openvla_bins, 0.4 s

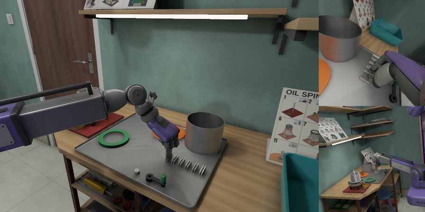R 38 142 708, 7 79 61, 87 25 -42, 0, tips 14 39 122, 21 52 120, 4 53 121, -9 31 78, -18 32 70. Base. Camera 484, 3 -92 -39

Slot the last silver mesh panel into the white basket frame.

128 119 124 128 128 128 0 128 128 128 128 128 128 128 128 128 128 128 128 128 128 128 128 128 128
